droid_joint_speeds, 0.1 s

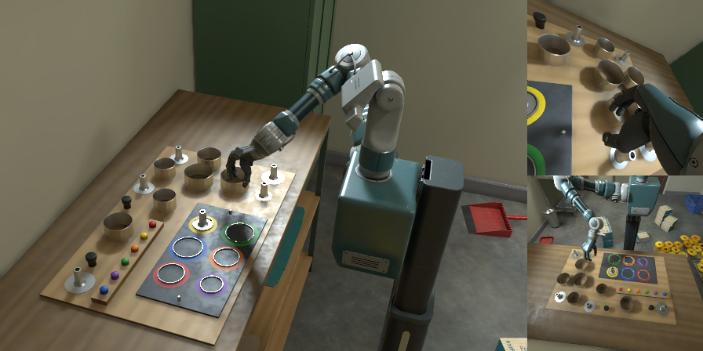R joints -40 115 20 131 -132 64 -71, 457 -299 95, 3 4 -100, 83 -56 1, 38, tips 15 20 125, 24 73 126, 6 73 125, -10 40 66, -21 39 60. Torso joints 693. Base. Camera 20 1081 1135, 21 -79 -58, -96 -28 4

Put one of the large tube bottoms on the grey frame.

[0.48, -0.46, -0.35, -0.05, 0.07, 0.14, -0.48, 0.60, 0.000, 0.000, 0.000, 0.000, 0.000, 0.000, 0.000, 0.000, 0.000, 0.000, 0.000, 0.000, 0.000, 0.000, 0.000, -0.004, 0.000, 0.000, 0.00]
